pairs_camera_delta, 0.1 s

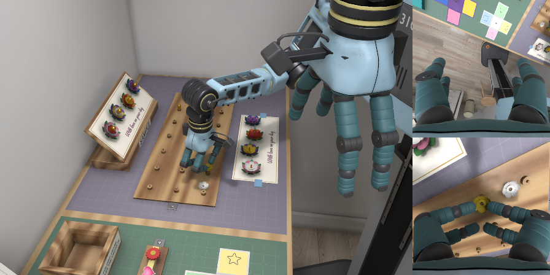R -10 78 1025, 2 78 62, -54 53 -66, 14, tips 19 -14 109, 19 16 109, -19 10 106, -19 -10 107. L 144 4 433, 2 78 62, -20 -60 77, 112, tips 19 66 131, 19 -66 131, -19 -66 131, -19 66 131. Base. Camera 715, -2 -78 -62

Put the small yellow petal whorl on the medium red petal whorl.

R: position x=+19 y=-22 z=+9 rotation rx=+0.0 ry=-2.6 rz=-2.1 grip=-14 thumb thumb_x=+0 thumb_y=+2 thumb_z=-2 index index_x=+0 index_y=-4 index_z=-2 middle middle_x=+0 middle_y=+1 middle_z=+1 ring ring_x=+0 ring_y=-1 ring_z=+1 | L: position x=+0 y=+0 z=+0 rotation rx=-0.1 ry=+0.0 rz=+0.1 | base forward=+0 left=+0 turn_left=+0.0
